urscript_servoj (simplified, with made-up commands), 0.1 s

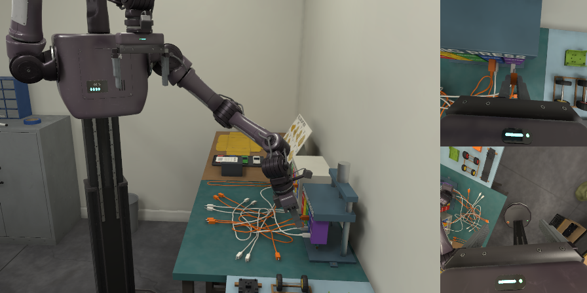R joints 162 -5 -136 92 -26 69 -162, 442 36 591, 0 0 -100, 0 -100 0, 110. L joints 22 44 -20 66 -48 -56 115, 541 499 124, 21 35 -91, 86 -51 0, 13. Torso joints 921. Base. Camera 1366 -211 706, -85 44 -29, 45 89 0
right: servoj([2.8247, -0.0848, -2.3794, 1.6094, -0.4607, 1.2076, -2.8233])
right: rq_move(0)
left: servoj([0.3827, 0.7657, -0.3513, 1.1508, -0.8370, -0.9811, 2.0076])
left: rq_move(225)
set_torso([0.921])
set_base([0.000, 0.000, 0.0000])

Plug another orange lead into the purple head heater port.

left: servoj([0.3880, 0.7683, -0.3624, 1.1439, -0.8228, -0.9830, 1.9981])
left: rq_move(255)
set_base([0.000, 0.000, -0.0003])
